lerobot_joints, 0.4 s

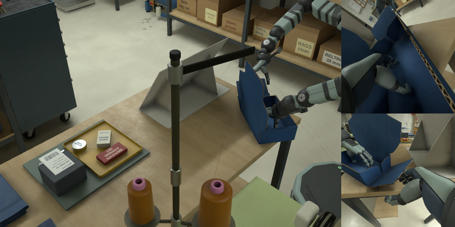R joints 110 71 43 107 8 -16 -42, 482 -219 878, -13 71 -69, 99 16 -3, 55, tips 13 8 105, 17 73 105, 3 78 105, -10 78 102. L joints 110 16 37 86 4 -18 -79, 537 29 834, 2 1 -100, -29 96 0, 71, tips 12 1 105, 17 -82 106, 4 -85 105, -11 -84 102. Torso joints 692. Base. Camera 1115 1118 1808, -12 -78 -61, -99 16 -1
{"right_j1.pos": 109.5, "right_j2.pos": 70.5, "right_j3.pos": 43.3, "right_j4.pos": 107.1, "right_j5.pos": 7.9, "right_j6.pos": -15.5, "right_j7.pos": -41.7, "right_grip.pos": 68, "right_thumb_x.pos": 12.7, "right_thumb_y.pos": 8.4, "right_thumb_z.pos": 104.8, "right_index_x.pos": 17.3, "right_index_y.pos": 73.4, "right_index_z.pos": 105.5, "right_middle_x.pos": 3.4, "right_middle_y.pos": 77.6, "right_middle_z.pos": 105.2, "right_ring_x.pos": -10.4, "right_ring_y.pos": 77.9, "right_ring_z.pos": 102.3, "left_j1.pos": 109.7, "left_j2.pos": 15.8, "left_j3.pos": 36.7, "left_j4.pos": 85.7, "left_j5.pos": 3.8, "left_j6.pos": -18.3, "left_j7.pos": -79.5, "left_grip.pos": 89, "left_thumb_x.pos": 12.5, "left_thumb_y.pos": 0.8, "left_thumb_z.pos": 105.4, "left_index_x.pos": 17.4, "left_index_y.pos": -81.5, "left_index_z.pos": 105.5, "left_middle_x.pos": 3.7, "left_middle_y.pos": -85.1, "left_middle_z.pos": 104.6, "left_ring_x.pos": -10.6, "left_ring_y.pos": -83.5, "left_ring_z.pos": 102.3, "t1.pos": 692.3, "forward.pos": 0.0, "left.pos": 0.0, "turn_left.pos": 0.0}

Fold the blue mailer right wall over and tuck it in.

{"right_j1.pos": 99.6, "right_j2.pos": 73.4, "right_j3.pos": 45.3, "right_j4.pos": 116.2, "right_j5.pos": -12.1, "right_j6.pos": -1.1, "right_j7.pos": -52.2, "right_grip.pos": 84, "right_thumb_x.pos": 12.6, "right_thumb_y.pos": -0.2, "right_thumb_z.pos": 104.9, "right_index_x.pos": 17.3, "right_index_y.pos": 80.9, "right_index_z.pos": 105.5, "right_middle_x.pos": 3.4, "right_middle_y.pos": 78.8, "right_middle_z.pos": 105.2, "right_ring_x.pos": -10.4, "right_ring_y.pos": 79.0, "right_ring_z.pos": 102.3, "left_j1.pos": 107.3, "left_j2.pos": 16.1, "left_j3.pos": 36.0, "left_j4.pos": 84.7, "left_j5.pos": 3.3, "left_j6.pos": -18.4, "left_j7.pos": -80.5, "left_grip.pos": 90, "left_thumb_x.pos": 12.6, "left_thumb_y.pos": 1.6, "left_thumb_z.pos": 105.3, "left_index_x.pos": 17.4, "left_index_y.pos": -81.1, "left_index_z.pos": 105.6, "left_middle_x.pos": 3.6, "left_middle_y.pos": -85.8, "left_middle_z.pos": 105.6, "left_ring_x.pos": -10.5, "left_ring_y.pos": -82.9, "left_ring_z.pos": 102.2, "t1.pos": 690.0, "forward.pos": 0.0, "left.pos": 0.0, "turn_left.pos": 0.0}
